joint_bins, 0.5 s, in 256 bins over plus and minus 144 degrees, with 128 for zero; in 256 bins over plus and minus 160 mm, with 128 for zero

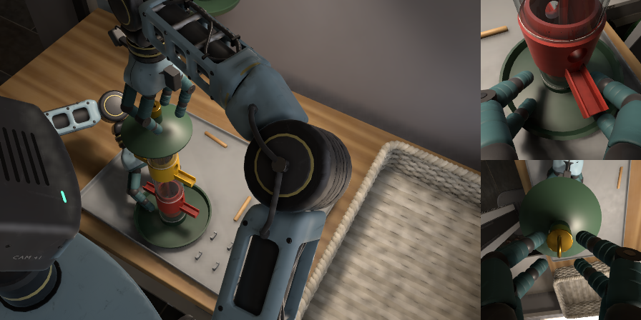R joints 131 -1 -98 75 132 -92 85, 379 88 363, 0 1 -100, 99 -17 -1, 33, tips 19 -25 131, 19 24 131, -19 24 131, -19 -24 131. L joints 29 50 -44 95 105 -79 3, 395 143 36, -26 -72 -64, -94 34 0, 60, tips 19 38 131, 19 -38 131, -19 -38 131, -19 38 131. Torso joints 686. Base. Camera -5 -303 970, 50 31 -81, 54 -84 1

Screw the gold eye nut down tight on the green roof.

121 125 135 122 119 123 73 75 128 128 128 128 128 128 128 128 128 128 128 128 128 128 128 128 128 128 128 137 128 128 128 128 128 128 128 128 128 128 128 128 129 128 128 128
